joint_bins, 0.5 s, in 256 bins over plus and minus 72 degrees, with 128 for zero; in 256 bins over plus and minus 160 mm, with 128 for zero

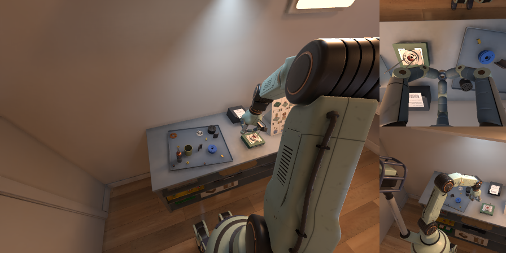R joints 32 23 103 6 47 -95, 399 -255 958, 0 0 -100, 52 85 1, 16, tips 0 -17 132, 14 7 132, -14 8 132. Torso joints 268. Base. Camera 48 187 1515, 64 -20 -74, -30 -95 0

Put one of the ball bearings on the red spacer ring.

143 146 103 129 137 111 2 128 129 128 128 127 128 128 127 128 128 128 128 128
